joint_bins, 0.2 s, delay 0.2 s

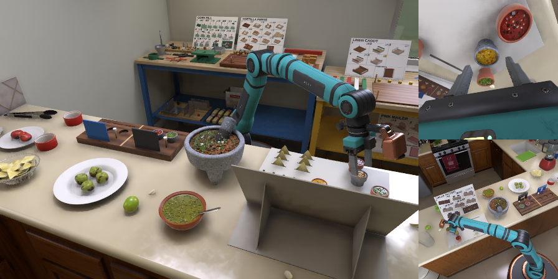R joints -68 18 75 3 70 -10, 372 783 84, 7 30 -95, -97 23 0, 66. Base. Camera 1301 983 738, -60 -59 -54, -68 73 -5

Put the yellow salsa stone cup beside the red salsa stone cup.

128 128 134 128 122 128 153 128 128 128
